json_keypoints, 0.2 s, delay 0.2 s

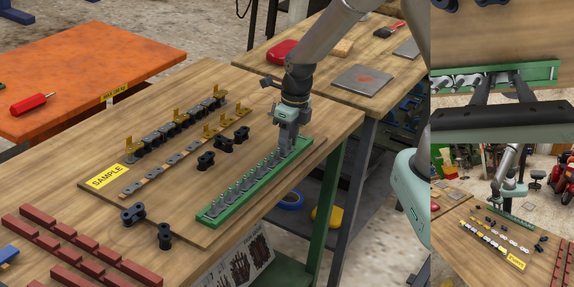R 387 -148 49, 0 0 -100, -61 -79 0, 43. Camera 727 1237 887, -10 -85 -52, -99 7 8
{"arm": {"points": [387.0, -148.0, 169.5, 406.2, -122.9, 49.5, 367.8, -173.1, 49.5]}}

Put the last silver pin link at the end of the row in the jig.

{"arm": {"points": [386.9, -148.1, 170.3, 408.5, -119.9, 50.4, 365.5, -176.0, 50.3]}}
